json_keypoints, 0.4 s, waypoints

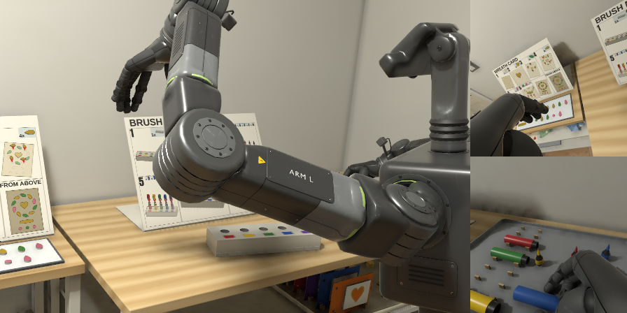R 478 -617 19, 20 57 -80, 94 -33 0, 13, tips 16 27 124, 15 66 126, 7 44 74, -10 40 66, -21 39 60. L 499 280 367, 0 0 -100, -100 0 0, 96, tips 15 12 123, 21 -106 124, 4 -106 125, -13 -107 122, -28 -104 102. Base. Camera -176 999 543, 55 -80 -25, -81 -58 8
{"right": {"points": [454.0, -685.2, 114.9, 462.3, -611.3, 19.3, 493.8, -622.3, 19.4], "thumb": [15.5, 26.7, 124.3], "index": [15.4, 66.5, 125.6], "middle": [6.5, 43.6, 74.4], "ring": [-10.2, 40.2, 66.0], "little": [-21.3, 38.8, 59.6]}, "left": {"points": [499.2, 280.2, 486.7, 441.0, 280.5, 366.8, 557.0, 280.5, 366.6], "thumb": [15.0, 12.0, 123.1], "index": [21.1, -105.7, 124.2], "middle": [4.0, -106.2, 125.3], "ring": [-12.6, -106.9, 121.5], "little": [-28.2, -104.4, 102.2]}, "base": [0.0, 0.0, 0.000]}

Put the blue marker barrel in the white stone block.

{"right": {"points": [453.9, -685.2, 112.8, 466.1, -612.9, 17.0, 489.3, -620.9, 17.1], "thumb": [15.0, 32.2, 124.4], "index": [15.5, 58.0, 125.7], "middle": [6.5, 43.7, 74.6], "ring": [-10.2, 40.3, 66.0], "little": [-21.0, 38.7, 59.7]}, "left": {"points": [498.8, 280.4, 486.8, 440.5, 280.6, 367.0, 556.5, 280.6, 366.7]}, "base": [0.1, 0.0, 0.000]}
